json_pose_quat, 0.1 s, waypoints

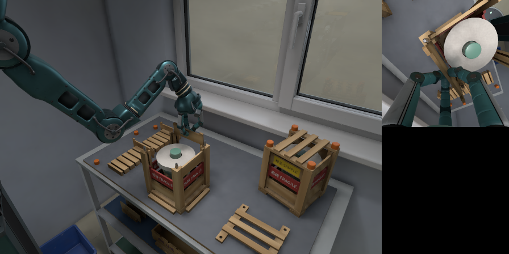R 539 -37 254, -2 0 -100, -70 72 2, 2, tips 0 -7 149, 12 7 152, -6 4 149. Base. Camera 92 -703 775, 48 70 -53, 81 -58 -4
{"arm": {"position": [0.539, -0.037, 0.254], "rotation": [0.012, 0.377, -0.926, -0.004], "gripper": 0.002, "thumb": [0.000, -0.007, 0.149], "index": [0.012, 0.007, 0.152], "middle": [-0.006, 0.004, 0.149]}, "base": [0.000, 0.000, 0.000]}

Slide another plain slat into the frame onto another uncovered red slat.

{"arm": {"position": [0.538, -0.036, 0.229], "rotation": [0.016, 0.377, -0.926, 0.010], "gripper": 0.000, "thumb": [0.000, 0.004, 0.143], "index": [-0.009, -0.005, 0.138], "middle": [0.009, -0.005, 0.138]}, "base": [0.000, 0.000, -0.001]}
